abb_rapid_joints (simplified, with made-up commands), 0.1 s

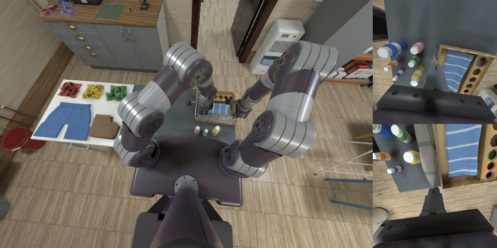R joints 15 16 43 107 0 15 75, 346 -266 1013, -1 0 -100, 100 1 -1, 2. L joints -41 33 25 98 -1 24 -49, 350 -60 1014, 0 1 -100, 100 0 0, 2. Torso joints 862. Base. Camera -2 4 1712, 36 3 -93, 9 -100 0
T_ROB_R: MoveAbsJ [14.8,15.7,43.0,107.0,-0.5,14.9,75.0], v10, fine, tool0;
T_ROB_R: g_MoveTo 2.2;
T_ROB_L: MoveAbsJ [-40.9,33.3,25.2,97.7,-0.6,24.0,-48.8], v10, fine, tool0;
T_ROB_L: g_MoveTo 2.2;
Set_torso [862.0];
Set_base [0.0,0.0,0.0];

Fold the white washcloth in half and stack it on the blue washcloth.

T_ROB_R: MoveAbsJ [15.7,17.3,44.5,106.6,-0.9,12.1,74.6], v100, fine, tool0;
T_ROB_R: g_MoveTo 1.4;
T_ROB_L: MoveAbsJ [-41.8,34.8,26.1,97.2,-0.6,21.9,-47.9], v100, fine, tool0;
T_ROB_L: g_MoveTo 0.9;
Set_base [-0.1,0.1,0.0];
